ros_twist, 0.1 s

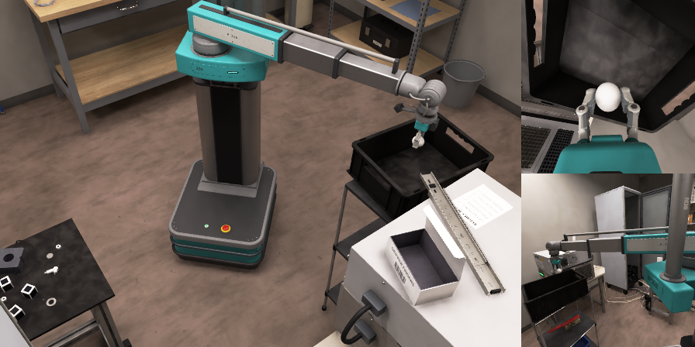R 377 785 343, -1 0 -100, -92 39 1, 34. Camera 1704 475 1433, -70 -12 -70, -17 99 0

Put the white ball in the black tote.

twist: {linear: {x: -0.019, y: 0.070, z: 0.001}, angular: {x: -0.04, y: 0.00, z: 0.13}}
gripper: {position: 0.031}
